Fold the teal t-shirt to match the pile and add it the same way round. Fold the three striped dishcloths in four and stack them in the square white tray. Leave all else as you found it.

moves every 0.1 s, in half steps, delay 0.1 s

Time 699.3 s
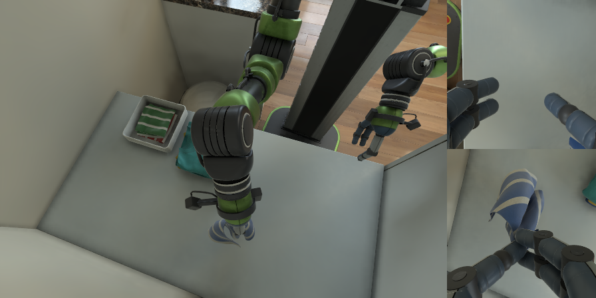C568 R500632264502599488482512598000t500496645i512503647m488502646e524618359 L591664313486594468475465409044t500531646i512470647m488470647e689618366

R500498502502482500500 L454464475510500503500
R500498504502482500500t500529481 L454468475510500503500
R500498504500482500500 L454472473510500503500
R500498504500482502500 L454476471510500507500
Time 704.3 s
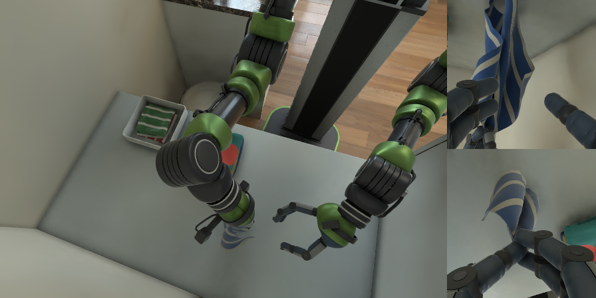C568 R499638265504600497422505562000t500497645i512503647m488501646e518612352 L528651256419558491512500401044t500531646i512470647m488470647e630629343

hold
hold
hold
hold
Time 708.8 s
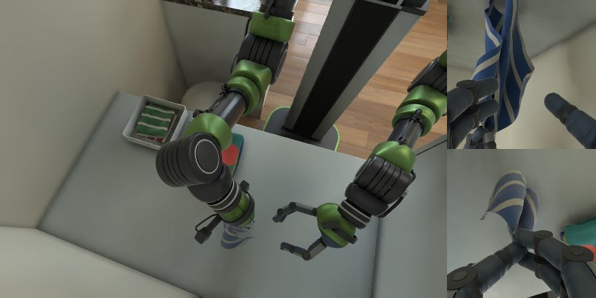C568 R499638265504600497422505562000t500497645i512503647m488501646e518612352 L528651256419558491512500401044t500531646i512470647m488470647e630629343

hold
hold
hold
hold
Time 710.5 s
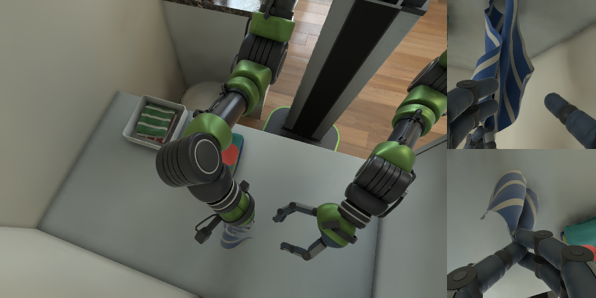C568 R499638265504600497422505562000t500497645i512503647m488501646e518612352 L528651256419558491512500401044t500531646i512470647m488470647e630629343

hold
hold
hold
hold
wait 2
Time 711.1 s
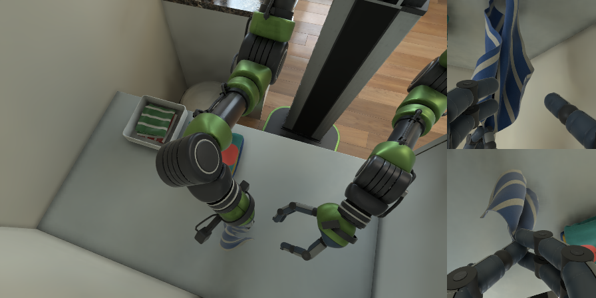C568 R499638265504600497422505562000t500497645i512503647m488501646e518612352 L528651256419558491512500401044t500531646i512470647m488470647e630629343

hold
hold
hold
hold
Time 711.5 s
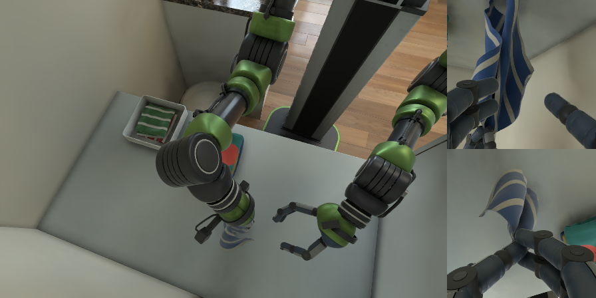C568 R499638265504600497422505562000t500497645i512503647m488501646e518612352 L528651256419558491512500401044t500531646i512470647m488470647e630629343

hold
hold
hold
hold
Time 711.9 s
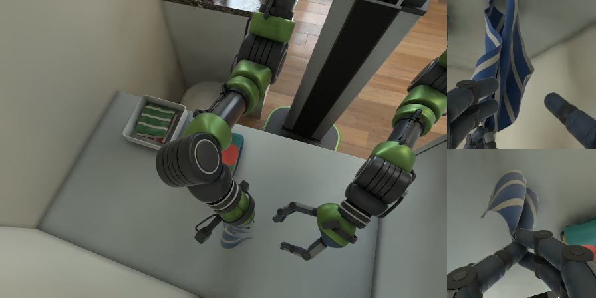C568 R499638265504600497422505562000t500497645i512503647m488501646e518612352 L528651256419558491512500401044t500531646i512470647m488470647e630629343

hold
hold
hold
hold
hold
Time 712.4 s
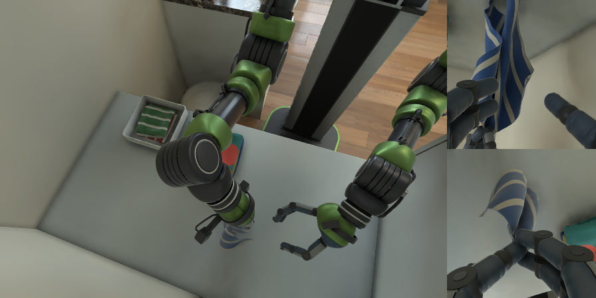C568 R499638265504600497422505562000t500497645i512503647m488501646e518612352 L528651256419558491512500401044t500531646i512470647m488470647e630629343

hold
hold
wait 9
L496498498t500497500i500502500m500502500
L490498497t500490498i500507499m500507499
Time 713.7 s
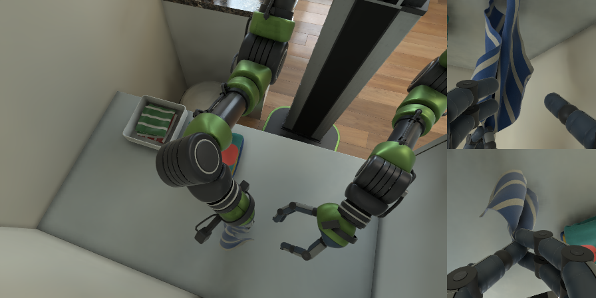C568 R499638265504600497422505562000t500497645i512503647m488501646e518612352 L528651256419558491512500401044t500531646i512470647m488470647e630629343

L478500493t500496499i500503499m500503499
L467502490t500490497i500509498m500509498
L461504488t500503501i500499501m500498501
L457504488i500498501
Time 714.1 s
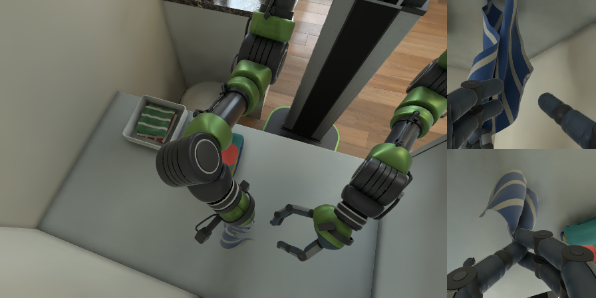C568 R499638265504600497422505562000t500497645i512503647m488501646e518612352 L526651255419558491512500401032t500524644i512475646m488476646e628629341

L459506490m500496501
L459506490
L461510492
L460510494
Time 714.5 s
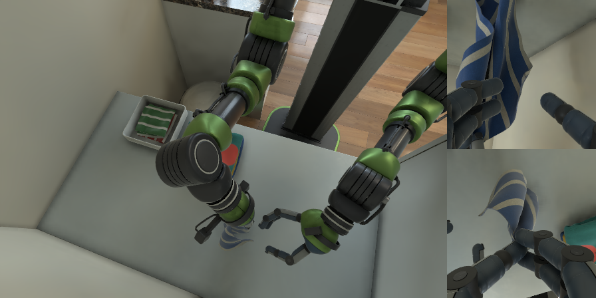C568 R499638265504600497422505562000t500497645i512503647m488501646e518612352 L519652253419558491512500401037t500527646i512474647m488473647e623627337

L460514496
L462518496
L464522496
L464524498
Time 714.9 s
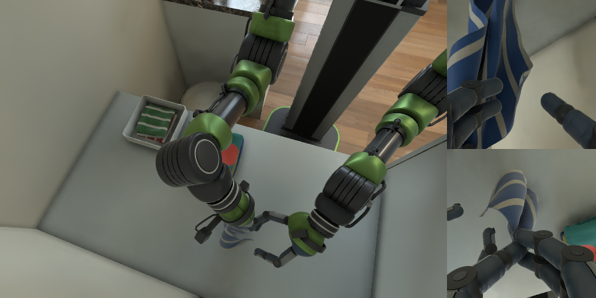C568 R499638265504600497422505562000t500497645i512503647m488501646e518612352 L513654252419558491512500401037t500528646i512474647m488473647e619625334

L470522500
L478516501
L488510501
hold
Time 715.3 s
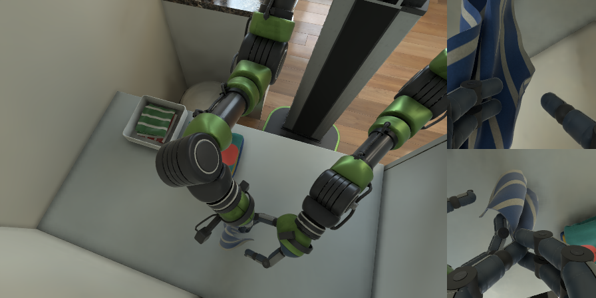C568 R499638265504600497422505562000t500497645i512503647m488501646e518612352 L507658251419558491512500401037t500528646i512474647m488473647e615624332

hold
hold
hold
hold
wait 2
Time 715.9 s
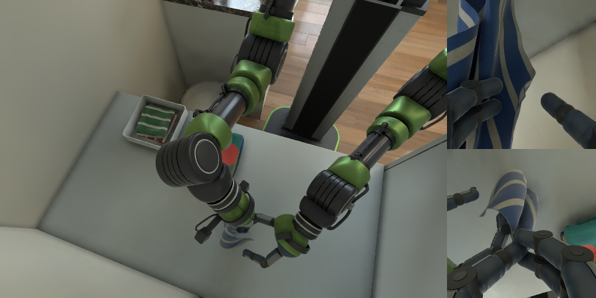C568 R499638265504600497422505562000t500497645i512503647m488501646e518612352 L507659251419558491512500401037t500528646i512474647m488473647e615624332

hold
hold
hold
hold
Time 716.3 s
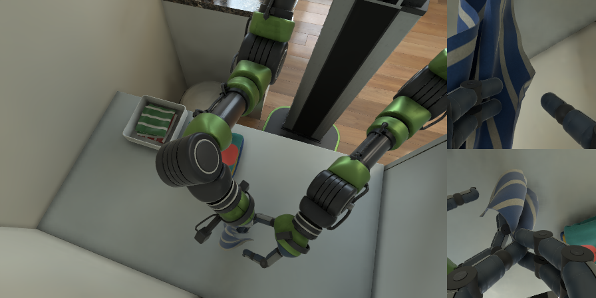C568 R499638265504600497422505562000t500497645i512503647m488501646e518612352 L507659251419558491512500401037t500528646i512474647m488473647e615624332

hold
hold
hold
hold
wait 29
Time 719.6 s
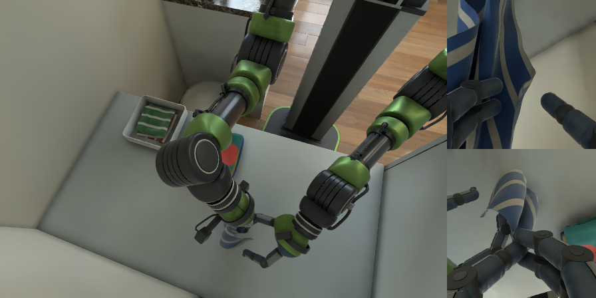C568 R499638265504600497422505562000t500497645i512503647m488501646e518612352 L507659251419558491512500401037t500528646i512474647m488473647e615624332

Lt500498500i500502500m500502500
Lt500491497i500507498m500507498
Lt500497499i500502499m500502499
Lt500490497i500507498m500507498
Lt500502501i500498501m500499501
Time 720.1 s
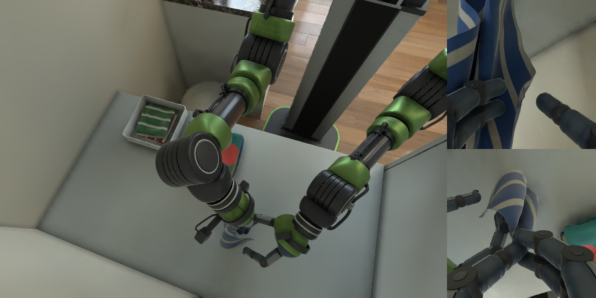C568 R499638265504600497422505562000t500497645i512503647m488501646e518612352 L507659251419558491512500401028t500522644i512478645m488477645e615624332

Lt500493498i500506499m500506499
Lt500502502i500500501m500500501
Lt500495499i500504499m500504499
Lt500504502i500498501m500498501
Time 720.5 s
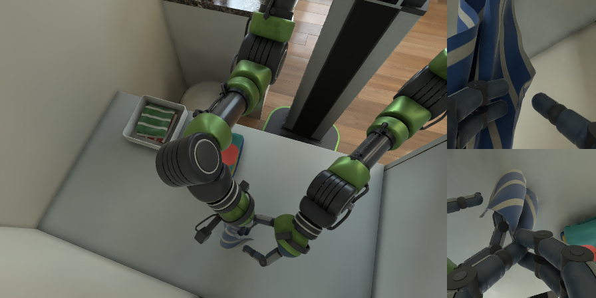C568 R499638265504600497422505562000t500497645i512503647m488501646e518612352 L507659251419558491512500401021t500518643i512481645m488481645e615624332

Li500499501m500499501
L500498502t500501501i500499501m500499501
Lt500490497i500507498m500507498
Lt500498500i500502500m500502500
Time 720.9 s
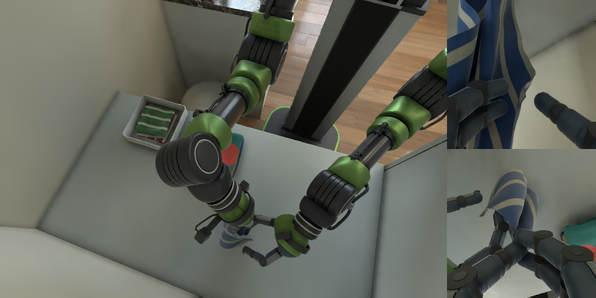C568 R499638265504600497422505562000t500497645i512503647m488501646e518612352 L507659251419558491512500401025t500521645i512480646m488480646e615624332

Lt500489496i500509497m500509497
Lt500504502i500499502m500499502
Lt500496499i500503500m500503500
Lt500503503i500499502m500499502
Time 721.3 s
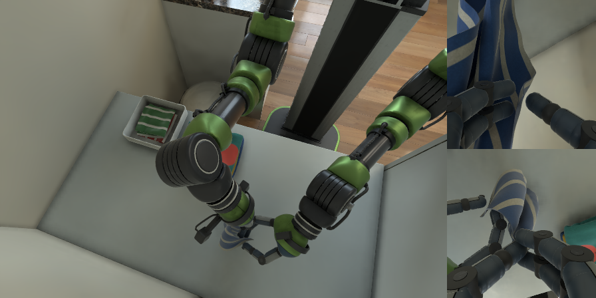C568 R499638265504600497422505562000t500497645i512503647m488501646e518612352 L506659251419558491512500401010t500513643i512486645m488486645e615624332

Lt500496499i500503499m500503499
Lt500489496i500509497m500509497
Lt500502501i500500501m500500501
Lt500500502i500502501m500502501
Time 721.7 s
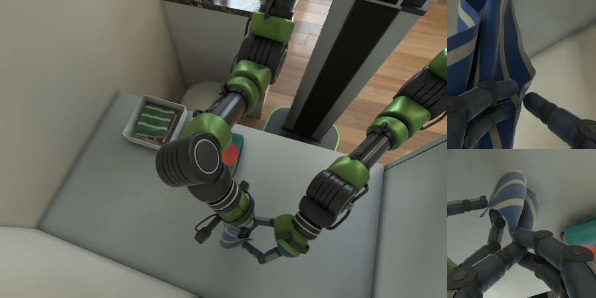C568 R499638265504600497422505562000t500497645i512503647m488501646e518612352 L506659251419558491512500401001t500508642i512490645m488490645e614624332

Li500501502m500501502
L500498502t500497501i500504500m500504500
Lt500496500i500504500m500504500
Lt500496500i500505500m500505500
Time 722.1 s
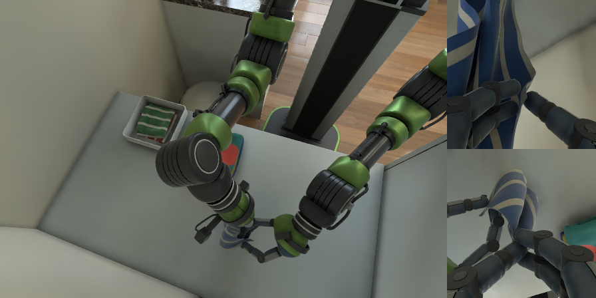C568 R499638265504600497422505562000t500497645i512503647m488501646e518612352 L506659251419558491512500401002t500510645i512491646m488491646e614624332

Lt500495500i500504500m500504500
Lt500496500i500505500m500505500
Lt500495500i500505500m500505500
Lt500494499i500506499m500506499
Lt500491496i500507497m500507497
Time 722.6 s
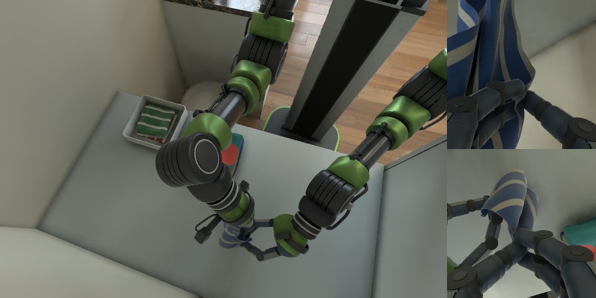C568 R499638265504600497422505562000t500497645i512503647m488501646e518612352 L506659251419558491512500401000t500507647i512494648m488494648e614623332

Lt500480489i500516492m500516492
Lt500470480i500524486m500524486
Lt500469479i500526485m500526485
Li500524486m500525486
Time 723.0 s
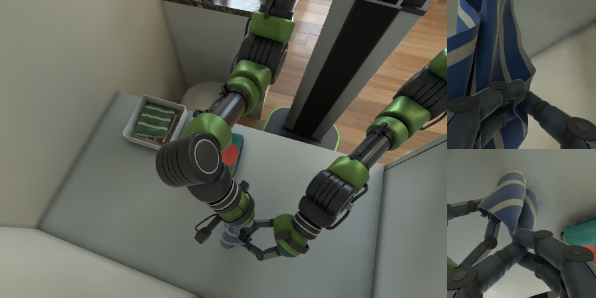C568 R499638265504600497422505562000t500497645i512503647m488501646e518612352 L506659251419558491512500401000t500504646i512496647m488496647e614623332

hold
hold
hold
hold
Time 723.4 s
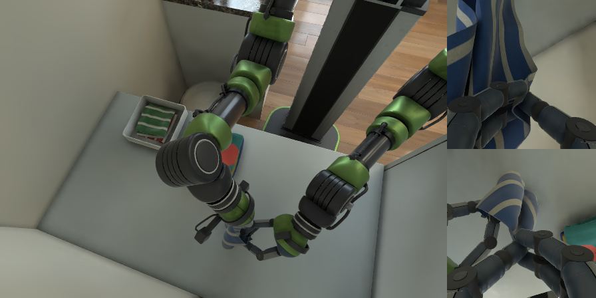C568 R499638265504600497422505562000t500497645i512503647m488501646e518612352 L506659251419558491512500401000t500504645i512497646m488497647e614623332

hold
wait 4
R502496502t500528481
R502494502t500522486i500481489m500483490
R502492502t500503496i500498496m500500497
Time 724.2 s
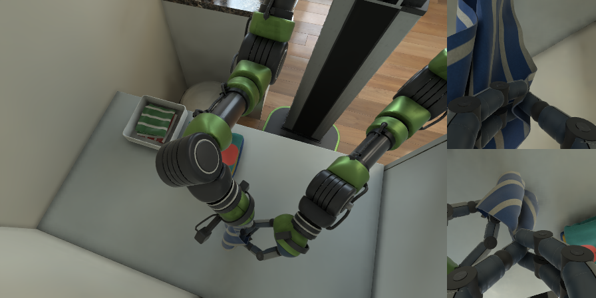C568 R499638265504600497422505562000t500497645i512503647m488501646e518612352 L506659251419558491512500401000t500504645i512497646m488497647e614623332

R502492502t500497500i500502499m500504500
R502492502t500487501i500512500m500514501
R500492502t500490502i500507500m500510502
R498492502t500485501i500514500m500514501 L504496502
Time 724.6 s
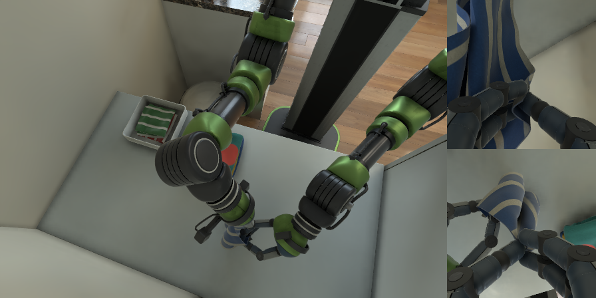C568 R499637265504600497422505562000t500492645i512507647m488506646e518612352 L506659251419558491512500401000t500504645i512497646m488497647e614623332

R496494504500502500500t500484500i500516500m500516500 L506496502
R490494507502504498500t500484500i500517500m500516500 L510494501500502498500
R485494511504508496500t500490500i500511500 L512494501498504494500
R477494513504512496500m500506500 L516490503498506492500
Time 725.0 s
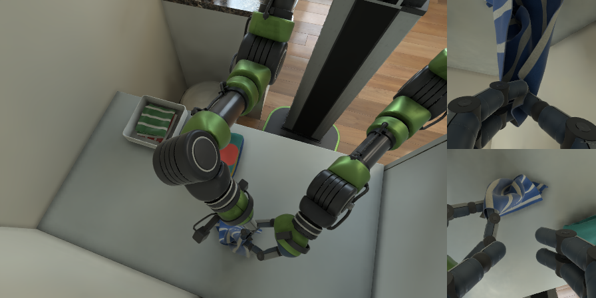C568 R499636265504600497422505563033t500473646i512524647m488524647e517611351 L507658251419558491512500401000t500504645i512497646m488497647e615624332

R471494518506514494500 L520488505497506490500
R467494522506516494500 L526484506499508488500
R467494524508518494500 L529480508499508488500
R471494526508518494500 L531478510499510486500
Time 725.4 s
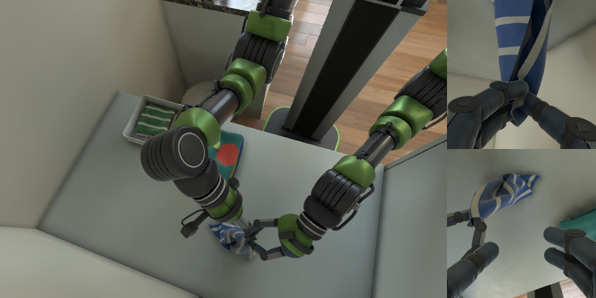C568 R494635267507600499427506568043t500469646i512530647m488530647e515611352 L509657251421561492508498400000t500504645i512497646m488497647e616624332

R475494525508518494500 L531476512497510486500
R481496525506518494500 L531474514497510488500
R487498523508518492500 L529472516497510488500
R493500522507520490500 L531470518497508484500
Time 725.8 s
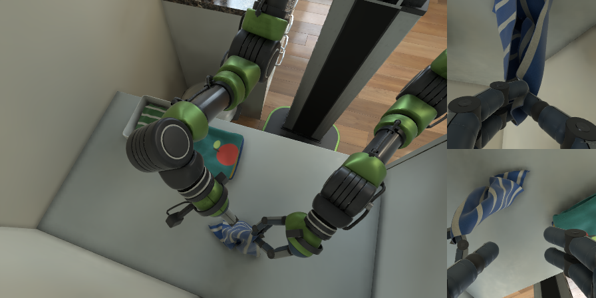C568 R490635271511599502434506575043t500469646i512530647m488530647e513611353 L514654253426567496503497400000t500504645i512498646m488497647e617625333

R499502522509520485500 L531468520497508480500
R503506524511522481500 L533462522495508476500
R506512526513522477500 L533458524493510474500
R508520530513522475500 L534450528490510473500
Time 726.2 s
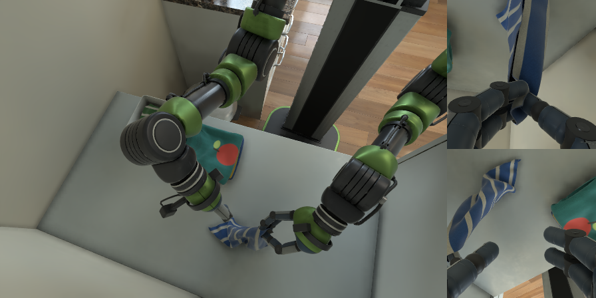C568 R489635274518598505443506582043t500469646i512530647m488530647e512612355 L519650256432574497499495400000t500504645i512498646m488497647e619625334

R510526533513522475500 L536446530490510471500
R512532535513522475500 L536444532490510471500
R512536537513522475500 L536444534490510471500
R510538537512522473500 L536446534490510471500
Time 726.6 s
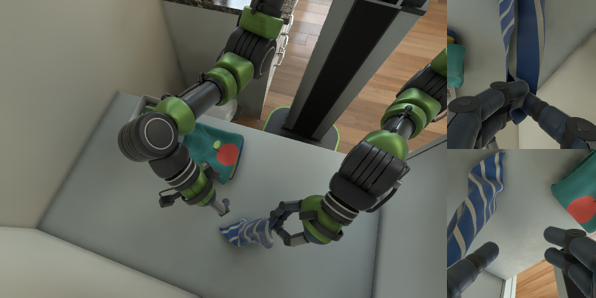C568 R491639279532594509454507588043t500469646i512530647m488530647e511613358 L524642260444583496492491401000t500504645i512498646m488497647e618625335

R510540535512522473500 L534448536490510471500
R510542533512522473500 L534454534490510471500
R510540531512522473500 L532462534490508471500
R512542529510520473500 L530468534490508471500
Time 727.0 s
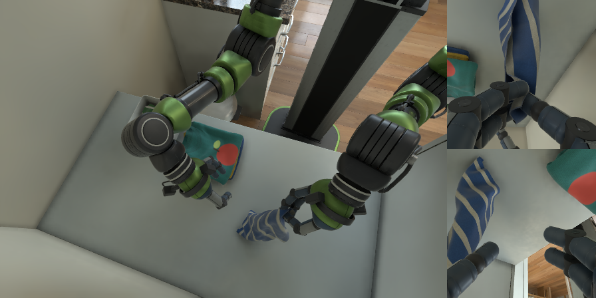C568 R492645284546588510466507594043t500469646i512530647m488530647e511616363 L530634265457590494485487402000t500504645i512498646m488497647e616625335

R516542527508520471500 L528472532490506473500
R521544523506518472500 L526474535489506475500
R525546521504518470500 L526476533489506477500
R529548518504518470500 L526478533489506477500
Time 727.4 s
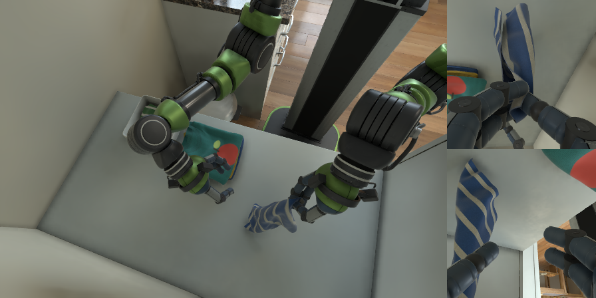C568 R495652288560580509477506597044t500469646i512530647m488530647e512618367 L534630270471595490480484403000t500503645i512498646m488496647e614624336

R533550516504518470500 L524480533489506477500
R537550514504518472500 L522482533489506477500
R537550512504518474500 L522486531491506477500
R535546510505516476500 L520488527491506479500
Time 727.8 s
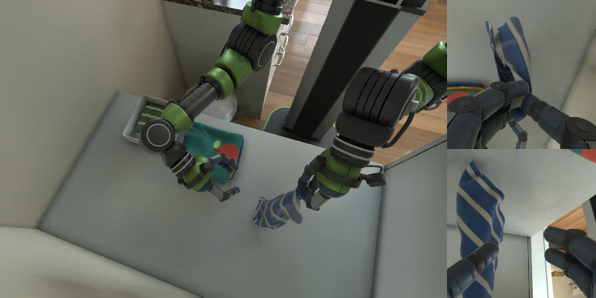C568 R499659290573569505487507599044t500469646i512530647m488530647e514620371 L538627275482597485475481405000t500503645i512498646m488496647e613625338

R531538508503512480500 L515492523493504482500
R522528505501510484500 L511494517493502486500
R516518503501506490500 L509498512
R510510501
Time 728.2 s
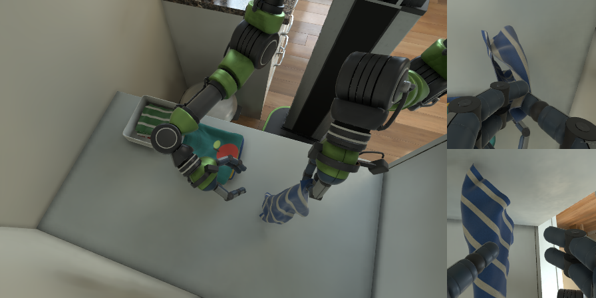C568 R504665292581559500495506600044t500469646i512530647m488530647e515622373 L540626278492598481470479407000t500503645i512498646m488496647e612625340

L504498504500502498500
L504498502
hold
hold
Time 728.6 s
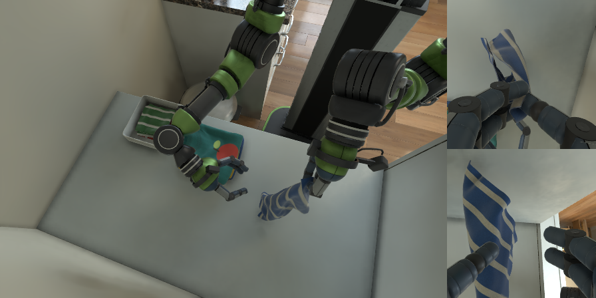C568 R505667292582557499497505600044t500469646i512530647m488530647e516622374 L541626279493598480469479407000t500503645i512498646m488496647e612625340

hold
hold
hold
hold
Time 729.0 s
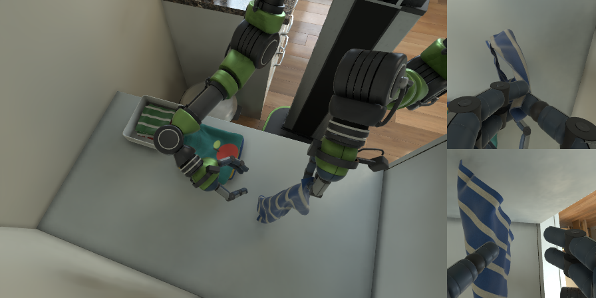C568 R505667292582557499497505600044t500469646i512530647m488530647e516622374 L541626279493598480469479407000t500503645i512498646m488496647e612625340

hold
hold
hold
hold
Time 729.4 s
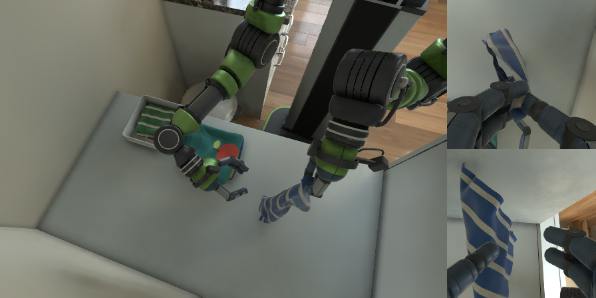C568 R505667292582557499497505600044t500469646i512530647m488530647e516622374 L541626279493598480469479407000t500503645i512498646m488496647e612625340

hold
hold
hold
hold
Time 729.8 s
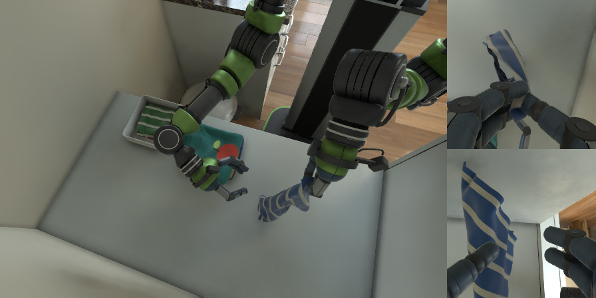C568 R505667292582557499497505600044t500469646i512530647m488530647e516622374 L541626279493598480469479407000t500503645i512498646m488496647e612625340

hold
hold
hold
hold
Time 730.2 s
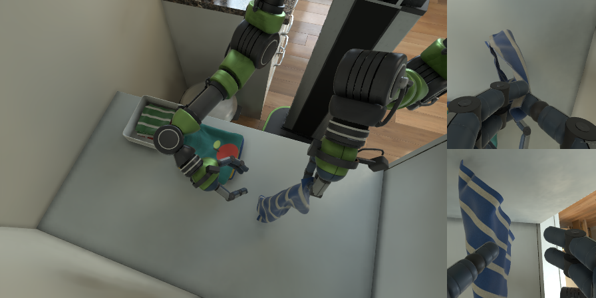C568 R505667292582557499497505600044t500469646i512530647m488530647e516622374 L541626279493598480469479407000t500503645i512498646m488496647e612625340

hold
hold
hold
hold
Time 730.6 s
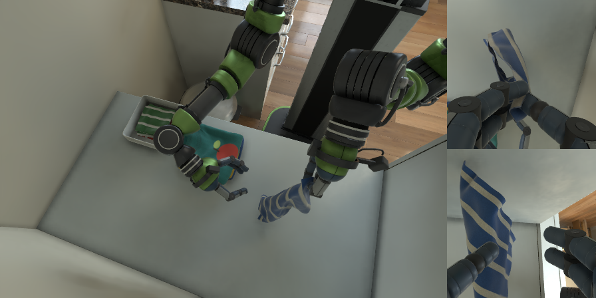C568 R505667292582557499497505600044t500469646i512530647m488530647e516622374 L541626279493598480469479407000t500503645i512498646m488496647e612625340

hold
hold
hold
hold
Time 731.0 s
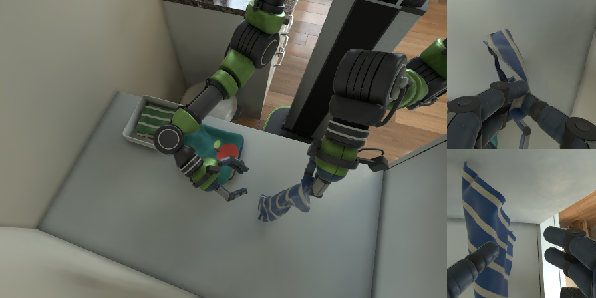C568 R505667292582557499497505600044t500469646i512530647m488530647e516622374 L541626279493598480469479407000t500503645i512498646m488496647e612625340

hold
hold
hold
hold
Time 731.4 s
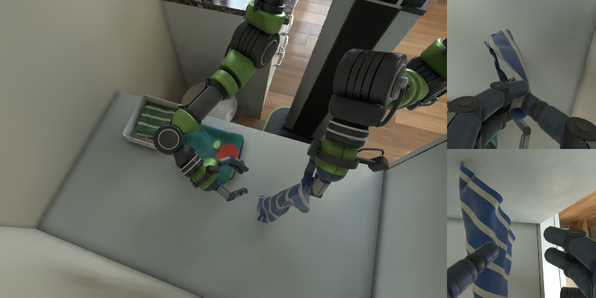C568 R505667292582557499497505600044t500469646i512530647m488530647e516622374 L541626279493598480469479407000t500503645i512498646m488496647e612625340

hold
hold
hold
hold
hold
